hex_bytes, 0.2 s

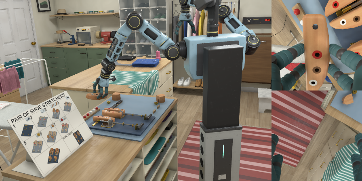R 345 229 2010, 0 100 0, -100 0 -9, 112, tips 19 -66 131, 19 66 131, -19 66 131, -19 -66 131. L -263 551 1654, -37 91 21, 51 39 -77, 32, tips 19 24 130, 19 -24 130, -19 -24 130, -19 24 130. Base. Camera 1605, -2 31 95, 100 5 0

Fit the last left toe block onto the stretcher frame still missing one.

8017F9803800800800000800800800800800800800800800800800800746A7C7FA712950C11D8A800800800800800800800800800800800800800800800
